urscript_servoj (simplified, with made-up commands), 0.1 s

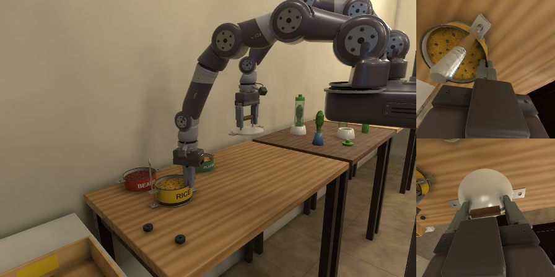R joints -28 44 18 82 -1 36 36, 470 26 231, 1 0 -100, -13 -99 0, 77. L joints 17 70 19 64 -1 26 -83, 509 325 66, 1 1 -100, -92 -39 -2, 4. Torso joints 929. Base. Camera -89 888 444, 65 -72 -26, -75 -66 -3
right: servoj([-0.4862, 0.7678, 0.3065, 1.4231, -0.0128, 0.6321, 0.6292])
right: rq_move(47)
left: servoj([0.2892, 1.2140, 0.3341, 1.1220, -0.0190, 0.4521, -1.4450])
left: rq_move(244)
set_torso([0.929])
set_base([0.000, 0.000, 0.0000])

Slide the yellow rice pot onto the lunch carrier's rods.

right: servoj([-0.4863, 0.7660, 0.3067, 1.4246, -0.0130, 0.6320, 0.6294])
right: rq_move(74)
left: servoj([0.2890, 1.2242, 0.3398, 1.1171, -0.0226, 0.4281, -1.4415])
left: rq_move(255)
